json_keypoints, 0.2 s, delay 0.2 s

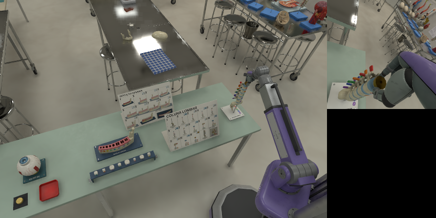R 509 -502 359, 1 1 -100, 43 -90 -1, 6, tips 14 29 121, 15 67 123, 6 34 83, -8 30 75, -17 31 66. Base. Camera 402 798 1390, 34 -55 -76, -83 -56 3
{"arm": {"points": [508.1, -503.5, 478.6, 503.2, -490.4, 358.7, 514.6, -514.1, 358.6], "thumb": [14.4, 29.1, 121.3], "index": [15.1, 66.6, 122.8], "middle": [6.2, 34.1, 82.7], "ring": [-8.4, 30.4, 74.6], "little": [-16.8, 30.9, 65.7]}, "base": [0.0, 0.0, 0.000]}

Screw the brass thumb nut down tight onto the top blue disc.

{"arm": {"points": [509.0, -502.7, 478.8, 513.5, -493.5, 358.8, 505.0, -511.6, 358.8], "thumb": [17.4, 44.4, 116.6], "index": [18.4, 47.6, 118.7], "middle": [6.8, 32.0, 76.2], "ring": [-8.2, 28.7, 68.4], "little": [-15.5, 29.9, 60.3]}, "base": [-0.1, 0.0, 0.000]}
